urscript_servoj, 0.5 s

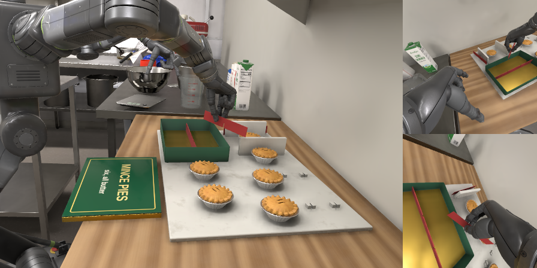R joints -37 109 26 112 70 -46 39, 458 -402 115, -3 -13 -99, 100 8 -4, 0, tips 15 41 125, 23 54 126, 6 55 126, -10 42 59, -21 41 53. L joints 77 24 -63 97 75 -69 43, 473 -54 200, -24 -35 -91, -83 56 1, 72, tips 16 12 123, 16 -106 124, 6 -44 75, -10 -40 66, -22 -39 60. Torso joints 316. Base. Camera -175 -1083 375, 61 72 -33, 78 -62 7
servoj([-0.6373, 1.9009, 0.4524, 1.9618, 1.2280, -0.8047, 0.6812]) # right
rq_move(255) # right
set_thumb([0.015, 0.041, 0.125]) # right
set_index([0.023, 0.054, 0.126]) # right
set_middle([0.006, 0.055, 0.126]) # right
set_ring([-0.010, 0.042, 0.059]) # right
set_little([-0.021, 0.041, 0.053]) # right
servoj([1.3455, 0.4145, -1.0925, 1.7012, 1.3123, -1.2090, 0.7476]) # left
rq_move(65) # left
set_thumb([0.016, 0.012, 0.123]) # left
set_index([0.016, -0.106, 0.124]) # left
set_middle([0.006, -0.044, 0.075]) # left
set_ring([-0.010, -0.040, 0.066]) # left
set_little([-0.022, -0.039, 0.060]) # left
set_torso([0.316])
set_base([0.000, 0.000, 0.0000])

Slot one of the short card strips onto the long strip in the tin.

servoj([-0.4741, 1.6484, 0.3968, 2.0190, 1.4262, -0.7878, 0.0499]) # right
set_thumb([0.016, 0.046, 0.123]) # right
set_index([0.023, 0.051, 0.125]) # right
set_middle([0.006, 0.051, 0.124]) # right
set_little([-0.021, 0.041, 0.054]) # right
servoj([1.3454, 0.4145, -1.0926, 1.7004, 1.3124, -1.2090, 0.7469]) # left
set_thumb([0.015, 0.012, 0.123]) # left
set_ring([-0.010, -0.040, 0.067]) # left
set_little([-0.021, -0.039, 0.060]) # left
set_base([0.000, 0.000, -0.0001])
